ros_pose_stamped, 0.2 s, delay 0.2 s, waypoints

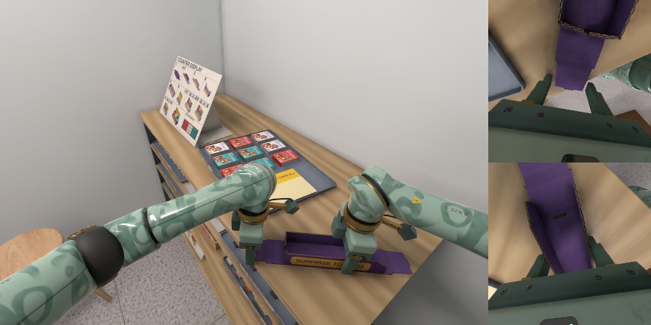R 496 -187 14, 1 0 -100, -100 3 -1, 64. L 492 32 12, 0 0 -100, -100 -2 0, 63. Base. Head 7 36. Camera 162 10 514, 80 10 -60, 12 -99 0
right_pose: {position: {x: 0.4959, y: -0.1868, z: 0.0141}, orientation: {x: -0.695, y: 0.719, z: -0.001, w: 0.003}}
right_gripper: {position: 0.0639}
left_pose: {position: {x: 0.4917, y: 0.0318, z: 0.0124}, orientation: {x: -0.713, y: 0.701, z: 0.001, w: 0.000}}
left_gripper: {position: 0.0633}
base: {forward: 0.0000, left: 0.0000, turn_left: 0.000}
head: {pan: 0.121, tilt: 0.637}

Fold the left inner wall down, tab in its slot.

right_pose: {position: {x: 0.4957, y: -0.1868, z: 0.0143}, orientation: {x: -0.697, y: 0.717, z: -0.001, w: 0.006}}
right_gripper: {position: 0.0547}
left_pose: {position: {x: 0.4917, y: 0.0318, z: 0.0124}, orientation: {x: -0.718, y: 0.697, z: 0.000, w: -0.003}}
left_gripper: {position: 0.0583}
base: {forward: -0.0003, left: -0.0003, turn_left: 0.000}
